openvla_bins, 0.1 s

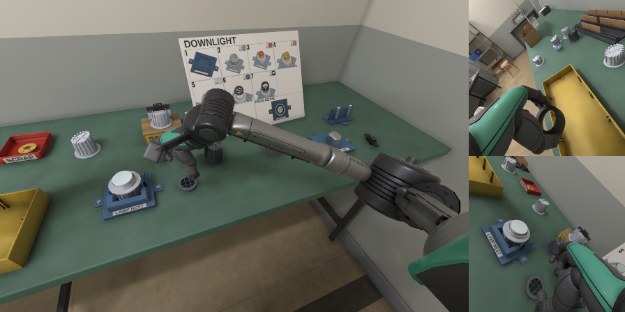R -131 30 495, -8 71 70, -74 -51 44, 36, tips 15 12 111, 15 81 112, 6 44 74, -10 40 66, -22 39 60. L -484 79 292, -5 72 69, 92 -24 32, 50, tips 15 -13 124, 24 -78 126, 6 -79 125, -10 -43 56, -22 -42 51. Base. Camera 1285, 5 -73 -69

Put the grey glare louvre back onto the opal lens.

129 133 133 128 128 128 94 128 128 128 128 128 128 128 128 128 128 128 128 128 128 128 128 128 128 128 128 128 94 128 128 128 128 128 128 128 128 128 128 128 128 128 128 128 128 128 128
